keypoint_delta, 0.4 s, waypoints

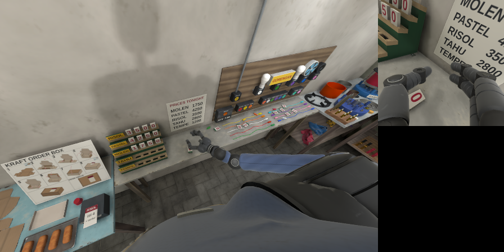R 11 772 555, -68 29 68, 59 -34 73, 42, tips 0 -33 177, 15 31 178, -15 32 178. Base. Head -21 49. Camera 884, 0 75 66, 100 0 0

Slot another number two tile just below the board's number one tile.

R648482594530579440480572450t500501500i500500500m500500500 B500500500
